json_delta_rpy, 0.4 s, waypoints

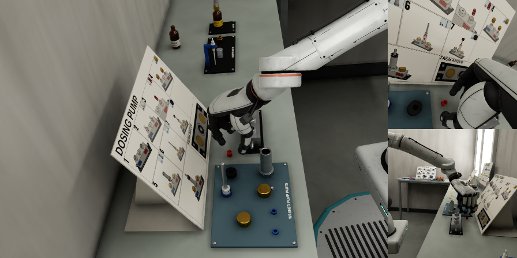R 559 -51 49, 0 0 -100, 71 -71 0, 25, tips 21 34 176, 22 99 178, 9 62 105, -14 57 94, -30 56 84. Camera 636 726 793, 1 -76 -65, -99 10 -14

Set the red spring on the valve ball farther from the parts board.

{"arm": {"position": {"x": 1.2, "y": -1.1, "z": -3.6}, "rotation": {"roll": -0.1, "pitch": 0.0, "yaw": -0.2}, "grip": 0.18, "thumb": {"thumb_x": 0.0, "thumb_y": 2.6, "thumb_z": 0.0}, "index": {"index_x": -0.1, "index_y": -1.4, "index_z": 0.0}, "middle": {"middle_x": -0.1, "middle_y": -0.5, "middle_z": -0.4}, "ring": {"ring_x": -0.1, "ring_y": 0.1, "ring_z": -0.3}, "little": {"little_x": 0.4, "little_y": 0.3, "little_z": -0.5}}}
